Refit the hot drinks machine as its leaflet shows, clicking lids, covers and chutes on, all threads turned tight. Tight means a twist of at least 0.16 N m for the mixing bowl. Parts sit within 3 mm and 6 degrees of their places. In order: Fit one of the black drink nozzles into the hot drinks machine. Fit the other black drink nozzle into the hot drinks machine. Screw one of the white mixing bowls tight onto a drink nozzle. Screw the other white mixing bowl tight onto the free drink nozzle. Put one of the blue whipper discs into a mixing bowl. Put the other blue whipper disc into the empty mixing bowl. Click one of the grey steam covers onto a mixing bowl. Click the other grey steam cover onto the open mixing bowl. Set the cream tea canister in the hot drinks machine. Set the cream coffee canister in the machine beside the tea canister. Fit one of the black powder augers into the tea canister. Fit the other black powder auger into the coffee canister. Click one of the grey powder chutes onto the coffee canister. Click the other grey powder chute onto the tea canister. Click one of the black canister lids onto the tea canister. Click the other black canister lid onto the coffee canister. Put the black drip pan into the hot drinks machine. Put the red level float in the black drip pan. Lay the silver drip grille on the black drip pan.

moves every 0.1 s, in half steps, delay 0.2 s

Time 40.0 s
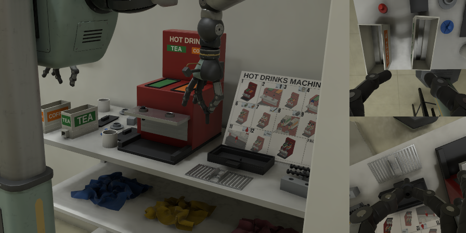C517 R522587560500600499432501573008t500486644i523579645m500512646r477579645e558486504 L396589648500600499580500440049t500534645i523397629m500468646r477397629e347463627

R427496593500480500500e443494611
R436508598501488502500e440510603
R445518594
R464530565
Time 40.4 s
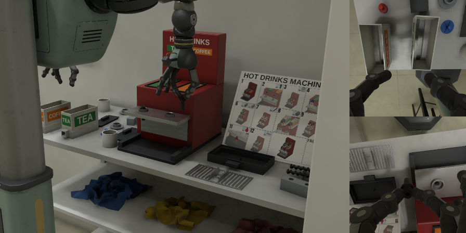C517 R503583582500600499416501554008t500486644i523579645m500512646r477579645e544480534 L395589648500600499580500440049t500534645i523397629m500468646r477397629e347463627

R483532533
R494520509
hold
R502500496
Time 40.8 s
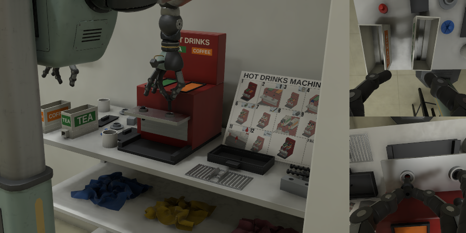C517 R496589595500600499415500553008t500486644i523579645m500512646r477579645e537484543 L395589648500600499580500440049t500534645i523397629m500468646r477397629e347463627

hold
hold
R502502496500500503500
R504506495
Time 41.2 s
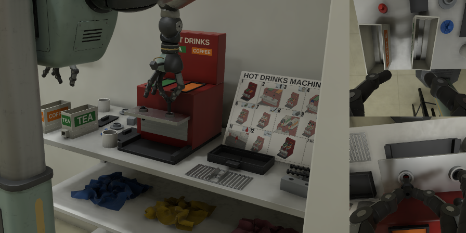C517 R496590595500600499416500554008t500486644i523579645m500512646r477579645e537485543 L396589648500600499580500440049t500534645i523397629m500468646r477397629e347463627

R505508494501500504500
R504508495501500504500
R502508496
R500508497
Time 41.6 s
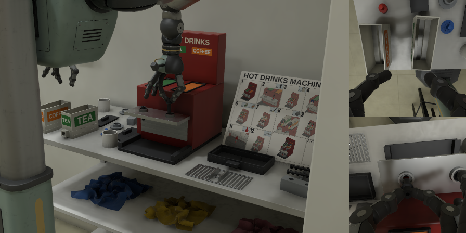C517 R496591595497600499416498554008t500486644i523579645m500512646r477579645e538486542 L395589648500600499580500440049t500534645i523397629m500468646r477397629e347463627

R499510498
R499510498
R500508497
R502508496
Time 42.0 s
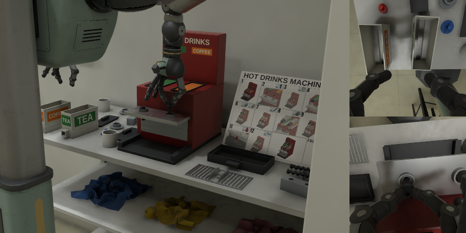C517 R496593595496600499416497553008t500486644i523579645m500512646r477579645e539487542 L396589648500600499580500440049t500534645i523397629m500468646r477397629e347463627

R500508497
R500508497
R500508497
R500508497
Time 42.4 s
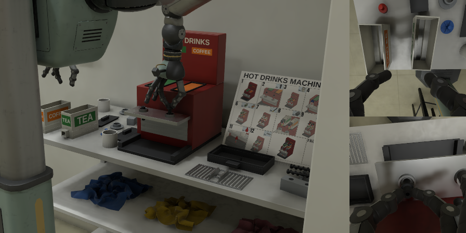C517 R496596594496600499416498554008t500486644i523579645m500512646r477579645e538489543 L396589648500600499580500440049t500534645i523397629m500468646r477397629e347463627

R499508498
R500510497
R500510497
R500508497
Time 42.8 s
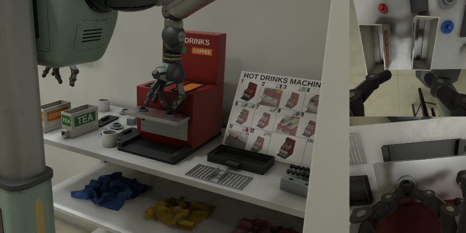C517 R496598595496600499416498553008t500486644i523579645m500512646r477579645e538490543 L396589648500600499580500440049t500534645i523397629m500468646r477397629e347463627

R500508497
R500508497
hold
R499500496
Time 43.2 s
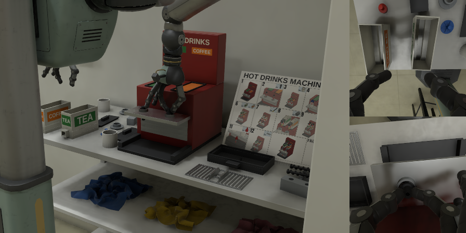C517 R496600595496600499416498553008t500486644i523579645m500512646r477579645e538492543 L396589648500600499580500440049t500534645i523397629m500468646r477397629e347463627

R500498497
R500498497
hold
hold
